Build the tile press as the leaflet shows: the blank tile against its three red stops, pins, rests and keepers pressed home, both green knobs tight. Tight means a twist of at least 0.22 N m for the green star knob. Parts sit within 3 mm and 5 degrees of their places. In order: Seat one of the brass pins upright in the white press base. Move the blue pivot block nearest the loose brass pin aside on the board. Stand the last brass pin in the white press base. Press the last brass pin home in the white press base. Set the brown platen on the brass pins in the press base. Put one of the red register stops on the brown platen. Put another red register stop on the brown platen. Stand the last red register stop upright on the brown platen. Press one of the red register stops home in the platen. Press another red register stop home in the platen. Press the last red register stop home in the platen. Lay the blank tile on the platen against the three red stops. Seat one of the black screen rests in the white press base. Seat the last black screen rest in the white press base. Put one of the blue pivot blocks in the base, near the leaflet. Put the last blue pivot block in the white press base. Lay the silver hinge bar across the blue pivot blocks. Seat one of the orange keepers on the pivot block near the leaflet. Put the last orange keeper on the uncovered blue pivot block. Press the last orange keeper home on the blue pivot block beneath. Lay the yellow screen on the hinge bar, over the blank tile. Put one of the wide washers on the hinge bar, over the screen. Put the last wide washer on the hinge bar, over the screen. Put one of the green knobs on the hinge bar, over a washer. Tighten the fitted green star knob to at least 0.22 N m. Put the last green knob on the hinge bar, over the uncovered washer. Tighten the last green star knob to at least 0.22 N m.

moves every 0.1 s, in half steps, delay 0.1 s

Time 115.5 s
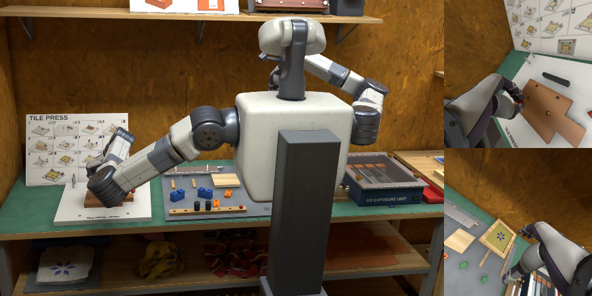C521 R554607703500600500483500599096t515488623i521606624m504606625r487607622l472604602e631590653 L387684649499600500597501474004t514462624i524444625m507441625r490457556l478458551e420642559

L448540491501472502500
L475532495499482503500
L491516496499492503500
L499504498
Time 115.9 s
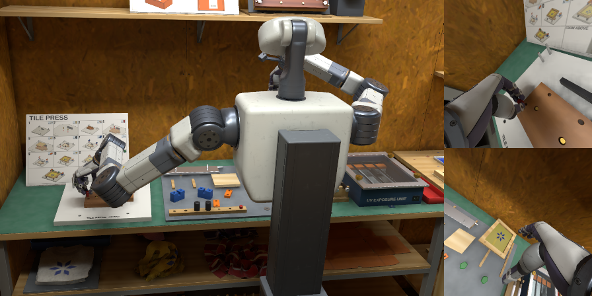C521 R554607703500600500483500599096t515488623i521606624m504606625r487607622l472604602e631590653 L378691648498600499600502491005t516462624i524444626m507441625r490457556l478458551e422645563

hold
hold
hold
L501506502
L503512501
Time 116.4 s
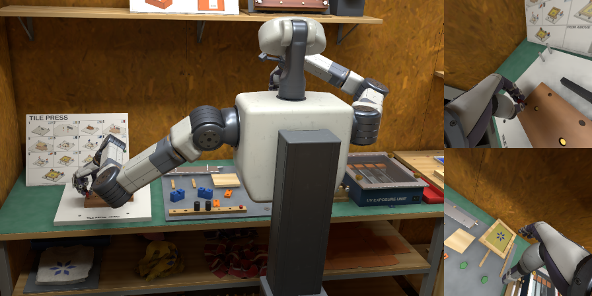C521 R554607703500600500483500599096t515488623i521606624m504606625r487607622l472604602e631590653 L378691648497600500600503491005t516462624i524444626m507441625r490457556l478458551e423645564

L503516501501500497500
L502514499
L499510498
hold
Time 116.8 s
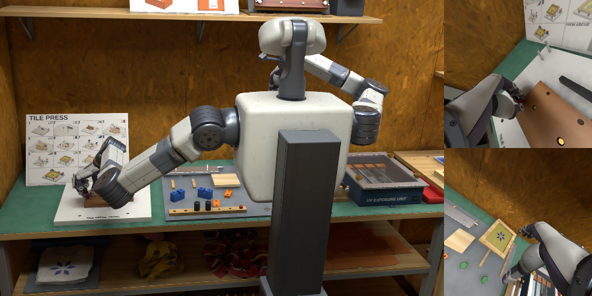C521 R554607703500600500483500599096t515488623i521606624m504606625r487607622l472604602e631590653 L378693648498600500600502491005t516462624i524444626m507442625r490457556l478458551e423646564

hold
hold
L500498500
L500490500
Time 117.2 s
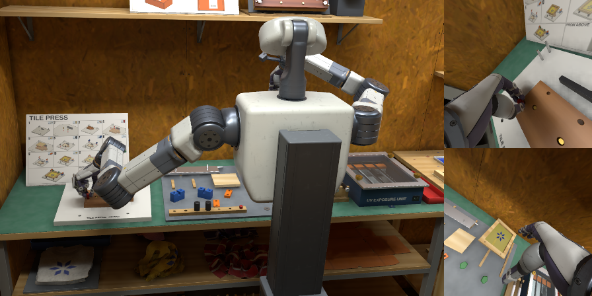C521 R554607703500600500483500599096t515488623i521606624m504606625r487607622l472604602e631590653 L378693648498600500600502491004t516462624i524444626m507442625r490457556l478458551e423646564

L500490500
hold
hold
hold
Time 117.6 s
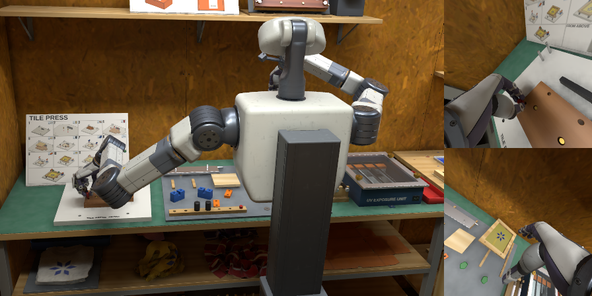C521 R554607703500600500483500599096t515488623i521606624m504606625r487607622l472604602e631590653 L378692648498600500600502491005t516462624i524444626m507441625r490457556l478458551e423645564

hold
hold
L498508501
L501516502501500502500
L501514502
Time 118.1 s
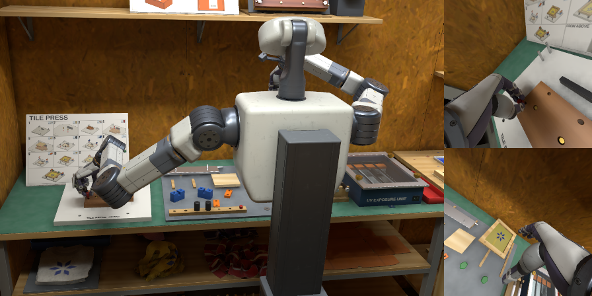C521 R554607703500600500483500599096t515488623i521606624m504606625r487607622l472604602e631590653 L378692648498600500600502491005t516462624i524444626m507441625r490457556l478458551e423645564

hold
hold
hold
hold
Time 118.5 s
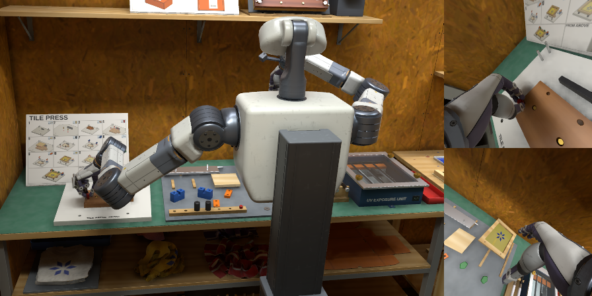C521 R554607703500600500483500599096t515488623i521606624m504606625r487607622l472604602e631590653 L378693648497600501600503491004t516462624i524444626m507442625r490457556l478458551e424646564

hold
hold
L500504500
L501502502
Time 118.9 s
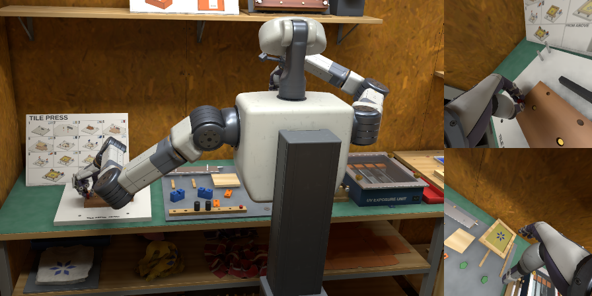C521 R554607703500600500483500599096t515488623i521606624m504606625r487607622l472604602e631590653 L378693648497600501600503491004t516462624i524444626m507442625r490457556l478458551e423646564

L502502499
L501500497
hold
L497498499
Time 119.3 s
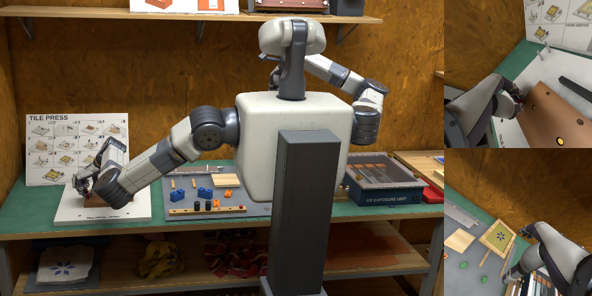C521 R554607703500600500483500599096t515488623i521606624m504606625r487607622l472604602e631590653 L378693648497600500600503491005t516462624i524444626m507441625r490457556l478458551e423646564

hold
L496498502
L496502502
hold
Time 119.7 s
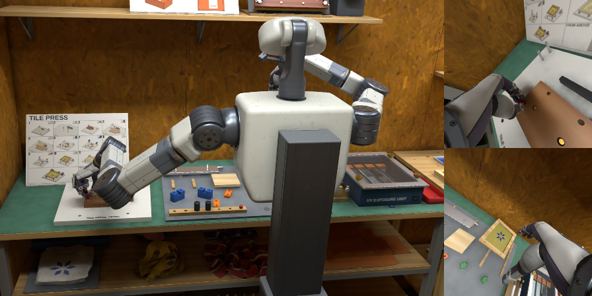C521 R554607703500600500483500599096t515488623i521606624m504606625r487607622l472604602e631590653 L378693648498600500600502491005t516462624i524444626m507441625r490457556l478458551e423646564

L500504500
L502504499t501489496i499506497m499507497
hold
L502506499
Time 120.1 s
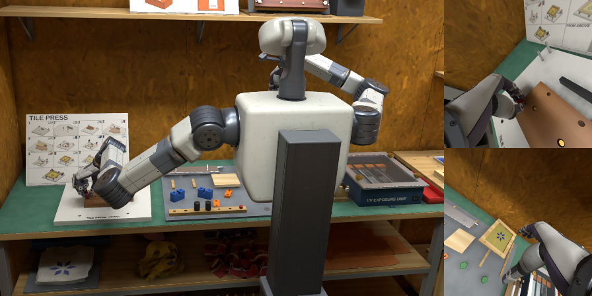C521 R554607703500600500483500599096t515488623i521606624m504606625r487607622l472604602e631590653 L378693648498600501600503491004t516462624i524444626m506442625r490457556l478458551e423646564

L500504500
L499500503
L501500502
L500502500
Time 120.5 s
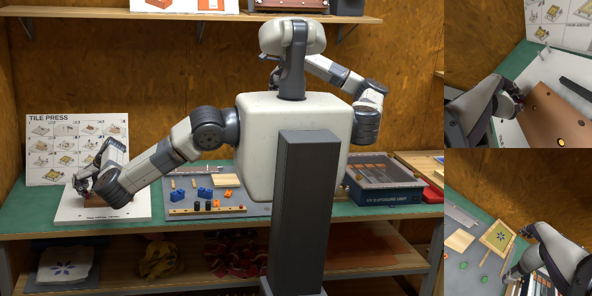C521 R554607703500600500483500599096t515488623i521606624m504606625r487607622l472604602e631590653 L378693648497600500600503491004t515463624i524444625m506442624r490457556l478458551e423646564

L500504500
L500504500
L500506500
L500504500
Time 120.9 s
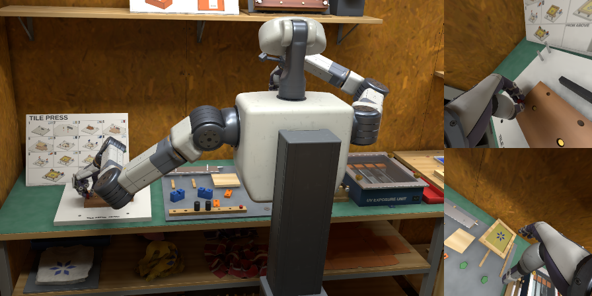C521 R554607703500600500483500599096t515488623i521606624m504606625r487607622l472604602e631590653 L378693648498600501600503491004t515463624i524444625m506442624r490457556l478458551e424646564

L501502502
hold
hold
L500504500
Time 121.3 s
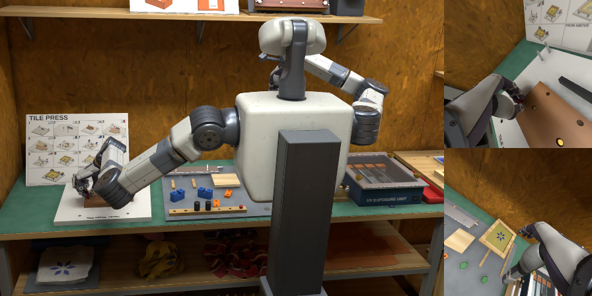C521 R554607703500600500483500599096t515488623i521606624m504606625r487607622l472604602e631590653 L378693648497600500600503491004t515463624i524444625m506442624r490457556l478458551e424646564

hold
L501506502
L501504502
L502502499
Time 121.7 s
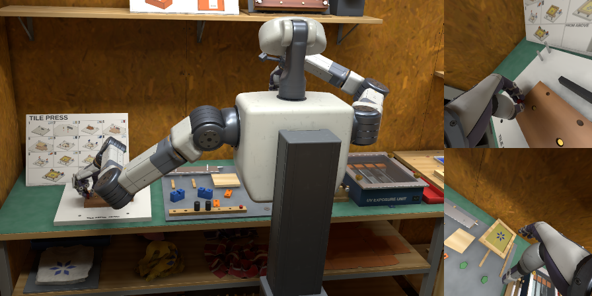C521 R554607703500600500483500599096t515488623i521606624m504606625r487607622l472604602e631590653 L378693648497600500600503491004t515463624i524444625m506442624r490457556l478458551e424646564

hold
hold
L500500500
L500502500
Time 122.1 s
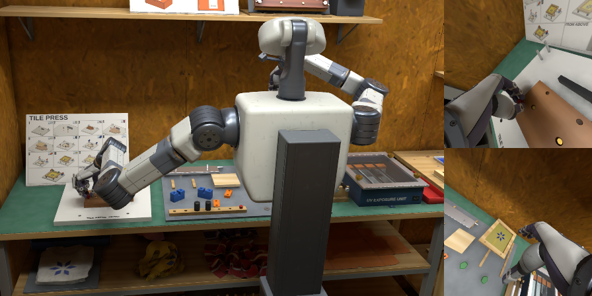C521 R554607703500600500483500599096t515488623i521606624m504606625r487607622l472604602e631590653 L378694648498600500600502491004t515463624i524444625m506442624r490457556l478458551e424646564

L500504500
L500506500
hold
L500504500
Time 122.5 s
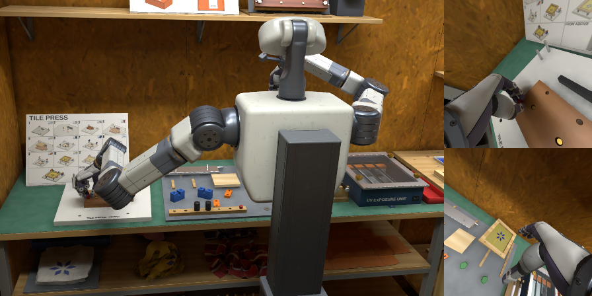C521 R554607703500600500483500599096t515488623i521606624m504606625r487607622l472604602e631590653 L378694648498600500600502491004t515463624i524444625m506442624r490457556l478458551e424646564

L500504500
L500504500
L500504500
L500504500
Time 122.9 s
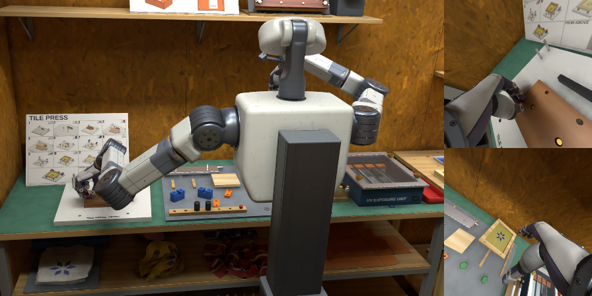C521 R554607703500600500483500599096t515488623i521606624m504606625r487607622l472604602e631590653 L378695648498600500600502491004t515463624i524444625m506442624r490457556l478458551e424647564

L500504500
L500504500
L500506500
L500508500501500497500
hold
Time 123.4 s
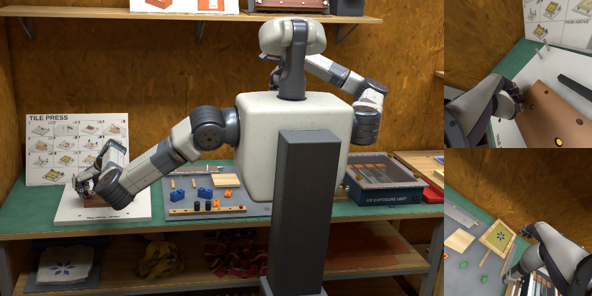C521 R554607703500600500483500599096t515488623i521606624m504606625r487607622l472604602e631590653 L378696648498600501600502491004t515463624i524444625m506442624r490457556l478458551e424647564

hold
L500506500499500498500
L500506500501500497500
L498504501501500497500
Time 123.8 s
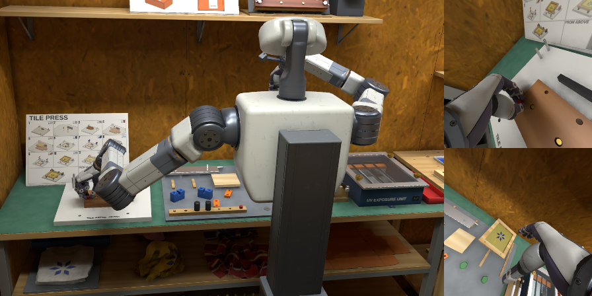C521 R554607703500600500483500599096t515488623i521606624m504606625r487607622l472604602e631590653 L378696648499600501600501491004t515462624i524444625m506442625r490457556l478458551e424647564

L500502500500500500500
hold
hold
hold
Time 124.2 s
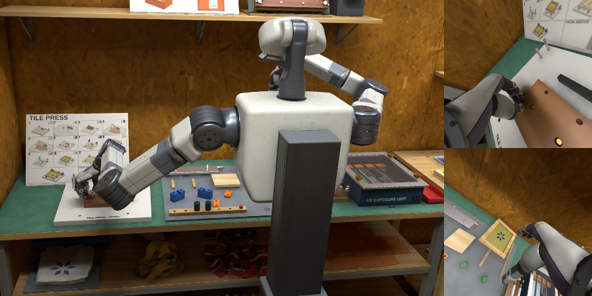C521 R554607703500600500483500599096t515488623i521606624m504606625r487607622l472604602e631590653 L378696648500600501600500491004t515462624i524444625m506442625r490457556l478458551e424647564

hold
L500500500499500503500t501486496i498506498m500507497
L501500502497502504500t502478492i497510497m500511495
L501504502t502477490i497511496m499512494
L498508501t502477490
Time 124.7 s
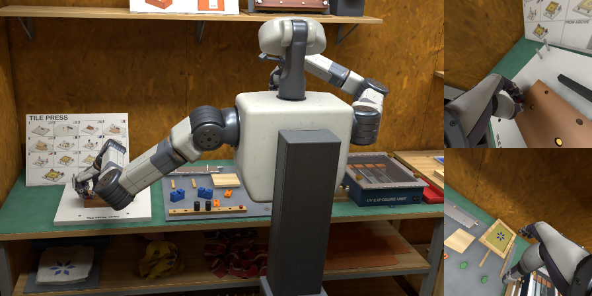C521 R554607703500600500483500599096t515488623i521606624m504606625r487607622l472604602e631590653 L378696648498600501600502491004t515462624i524444625m506442625r490457556l478458551e424647564

L497514499i498512495
L497518499
L497522499
L497524499t502479491i497508496
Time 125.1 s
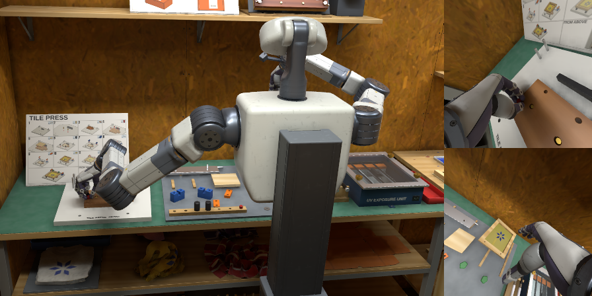C521 R554607703500600500483500599096t515488623i521606624m504606625r487607622l472604602e631590653 L379696648498600501600502490001t515460624i525446625m504442625r490457556l478458551e424647564

L497520499
L496514500i497508497m501514493
L496506500
L496502500t502485494i498507497m501511495
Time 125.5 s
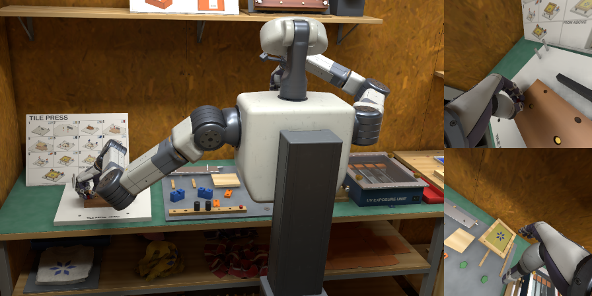C521 R554607703500600500483500599096t515488623i521606624m504606625r487607622l472604602e631590653 L379696648498600501599502490001t515460623i524446624m505441625r490457556l478458551e425647564

L497500499t500494498i499502499m499504498
L497498499t500501500i500499500m499499500
Lt500502500i500496500m499497500
L497496499t500503500i500496500m500496500
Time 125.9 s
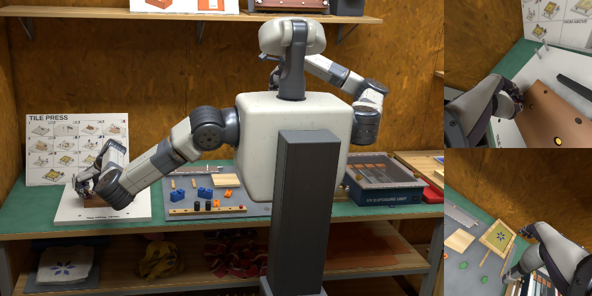C521 R554607703500600500483500599096t515488623i521606624m504606625r487607622l472604602e631590653 L379696648498600500600502490003t515461624i524445625m504440625r490457556l478458551e424647564

hold
L499496498i500498500m500499500
Lm500502500
Lt500501500i500499500
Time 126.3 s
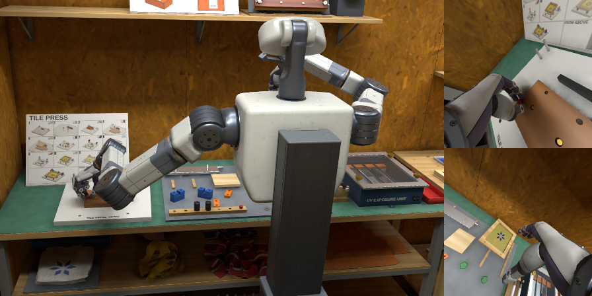C521 R554607703500600500483500599096t515488623i521606624m504606625r487607622l472604602e631590653 L378695648498600500600502490010t515465624i524441625m504437625r490457556l478458551e424647564

Lt500502500r500501501l500501501
Lr500501502
Lt500502500i500499500m501500500l500501504
L500494500t500502500i500498500m501499500r500501506l501501503
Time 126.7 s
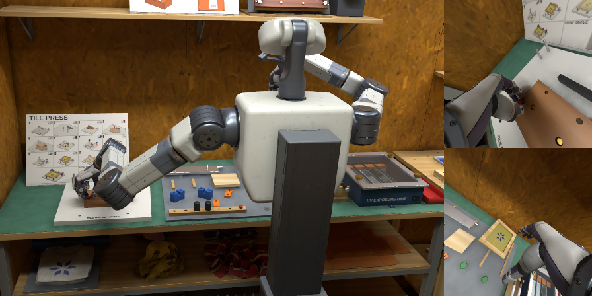C521 R554607703500600500483500599096t515488623i521606624m504606625r487607622l472604602e631590653 L378695648498600500600502491011t515466624i524441625m504439625r490458557l478459552e424647564

L500482500m501499500l501502503
L516474501500506500500t500504501i500495501m501496501r500501503l501501504
L547474500500518500500r500500502l501500504
L579478499500530500500t500503500m501497500r500500502l500499503
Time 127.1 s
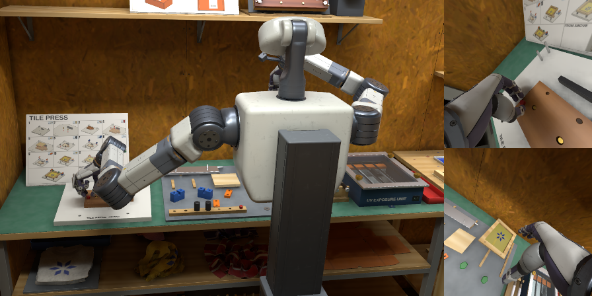C521 R554607703500600500483500599096t515488623i521606624m504606625r487607622l472604602e631590653 L379692648498600500599502490015t515468624i524438625m506437625r490459563l478461556e424646563

L600480497500536500500l500500502
L610484498500540500500r500500502e495494460
L614488498499542498500e495492464
L613492499499542498500e497494472
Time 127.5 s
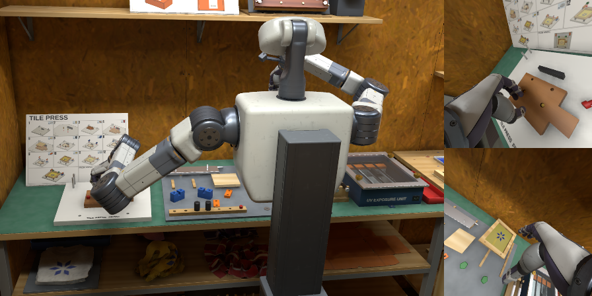C521 R554607703500600500483500599096t515488623i521606624m504606625r487607622l472604602e631590653 L397688648498600501595503468021t515471624i524435626m506435625r490459565l478461559e423646556

L613494499499542498500e500500479
L614494498499542498500e501502486
L614494498500542500500e502502490
L614496498500542500500
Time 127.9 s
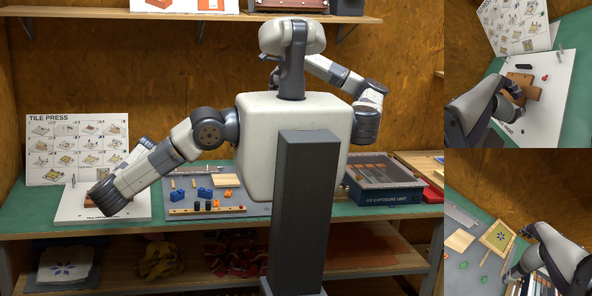C521 R554607703500600500483500599096t515488623i521606624m504606625r487607622l472604602e631590653 L419687648498600501582502443021t515471624i524435626m507435625r490459565l478461559e423645551

L614498498499542498500
L613500499499542498500
L615500500499542498500
L615500500499542498500
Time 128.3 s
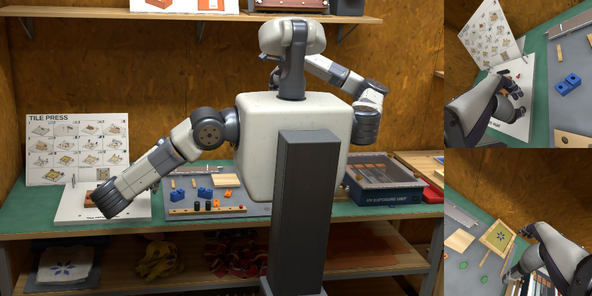C521 R554607703500600500483500599096t515488623i521606624m504606625r487607622l472604602e631590653 L441686647498600501563502422021t515471624i524435626m507435625r490459565l478461559e424647551

L613500499499540498500
L613500499500540500500
L613502499500542500500e522522529
L614504498499542498500e524522533
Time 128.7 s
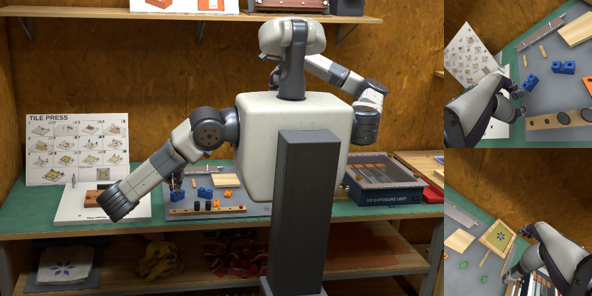C521 R554607703500600500483500599096t515488623i521606624m504606625r487607622l472604602e631590653 L463686647499600501539501408021t515471624i524435626m507435625r490459565l478461559e428652555

L614504498499542498500
L614506498499542498500
L613506499500542500500
L613508499499542498500
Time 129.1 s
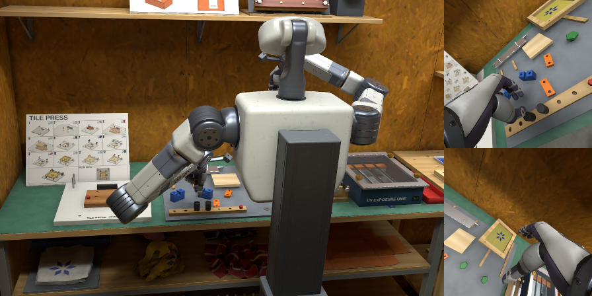C521 R554607703500600500483500599096t515488623i521606624m504606625r487607622l472604602e631590653 L485687647499600501512501401021t515471624i524435626m507435625r490459565l478461559e434657561

L613510499499540498500
L610514498499540498500
L608518499500540500500
L594518498500536500500
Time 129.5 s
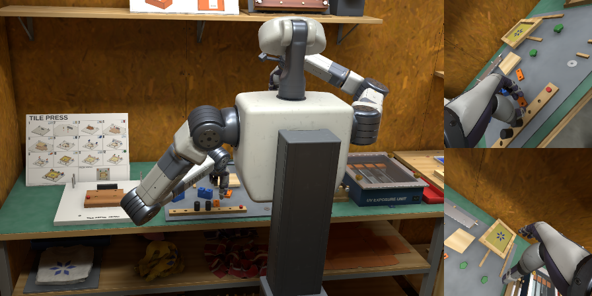C521 R554607703500600500483500599096t515488623i521606624m504606625r487607622l472604602e631590653 L507689646499600500485500401021t515471624i524435626m507435625r490459565l478461559e442662570

L572516500499528498500e528510531
L545512499499518498500e515504519
L520506499e505500509
hold
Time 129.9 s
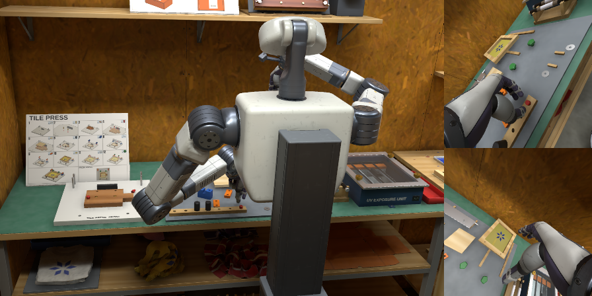C521 R554607703500600500483500599096t515488623i521606624m504606625r487607622l472604602e631590653 L522692646499600500465500406021t515471624i524435626m507435625r490459565l478461559e448665576

hold
hold
hold
L501512502
L501524502
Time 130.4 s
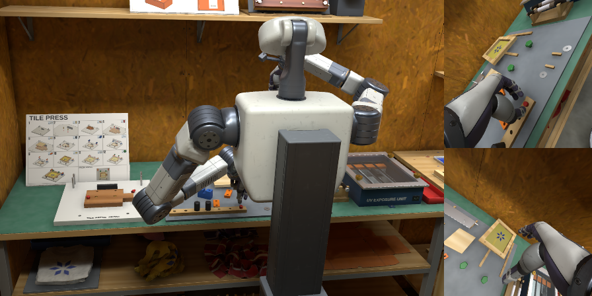C521 R554607703500600500483500599096t515488623i521606624m504606625r487607622l472604602e631590653 L522692646500600500465500406021t515471624i524435626m507435625r490459565l478461559e449665576

L501528502
L500524500
L500522500
L500520500
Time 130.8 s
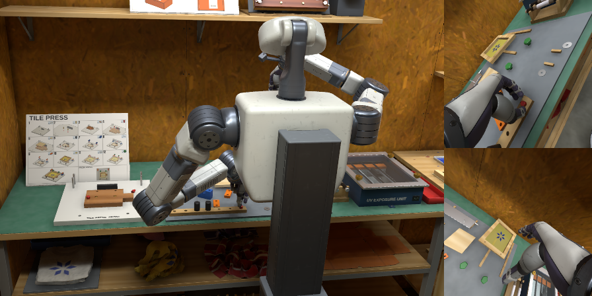C521 R554607703500600500483500599096t515488623i521606624m504606625r487607622l472604602e631590653 L523697646500600500465500406021t515471624i524435626m507435625r490459565l478461559e449665574

L500514500
L500506500
hold
Lt500496500i500506500m500505500
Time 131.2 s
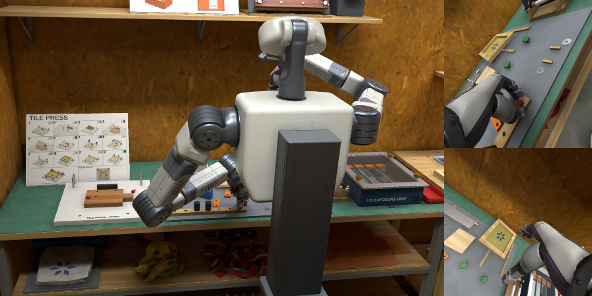C521 R554607703500600500483500599096t515488623i521606624m504606625r487607622l472604602e631590653 L523699646500600500465500406021t515471624i524435626m507435625r490459565l478461559e449666573

hold
Li500506499m500505500
Lt500497500i500506499m500505500
Lt500497500i500505500m500505500
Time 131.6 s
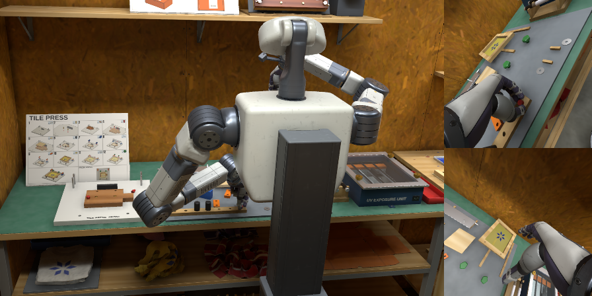C521 R554607703500600500483500599096t515488623i521606624m504606625r487607622l472604602e631590653 L523699646500600500465500406012t515467624i524441625m507440625r490459565l478461559e449666573

Lt500497500m500505500
Lt500501500i500504500m499500500
Lt500499500m500501499
Lt501494498i499502499m500503498
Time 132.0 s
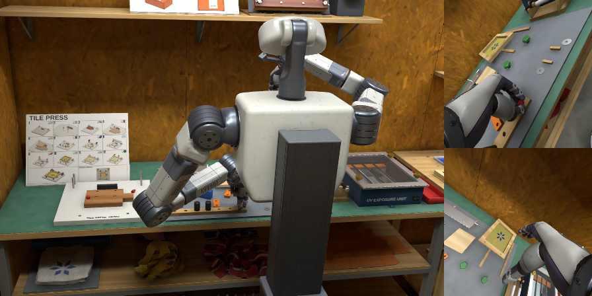C521 R554607703500600500483500599096t515488623i521606624m504606625r487607622l472604602e631590653 L523699646500600500465500406008t515467624i524446626m506442626r490459565l478461559e449666573

Lt501489497i498503499m500506498r500500497l501500497
Lt501490497
Li499503499r500500497
Lr500500497l501499497
